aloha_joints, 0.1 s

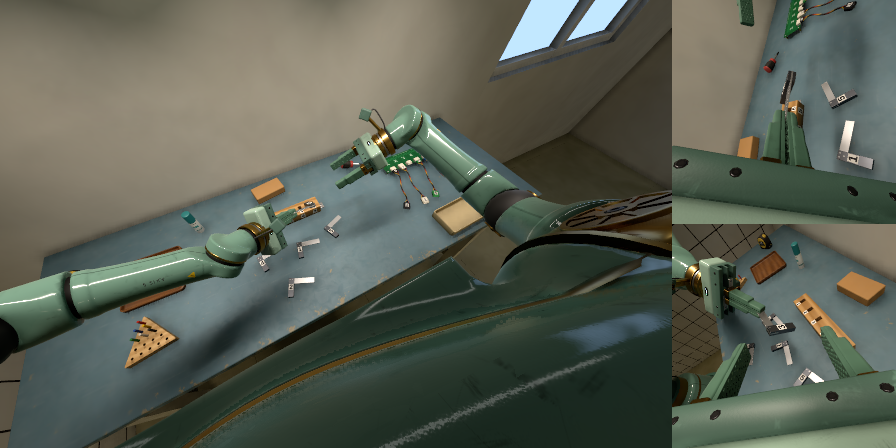R joints 27 43 -17 87 -105 92 -84, 481 -240 227, 16 85 -50, 93 -30 -21, 80. L joints 69 21 -108 97 -5 -29 -143, 460 -88 168, 48 -76 -44, -66 2 -75, 1. Torso joints 431. Camera 100 -33 655, 48 -25 -84, -47 -88 0
[1.208, 0.370, -1.887, 1.697, -0.091, -0.514, -2.491, 0.01, 0.464, 0.744, -0.295, 1.515, -1.840, 1.600, -1.469, 0.73, 0.431]

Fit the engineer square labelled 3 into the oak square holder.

[1.157, 0.364, -1.841, 1.709, -0.018, -0.641, -2.421, 0.00, 0.402, 0.780, -0.233, 1.565, -1.847, 1.516, -1.485, 0.73, 0.431]
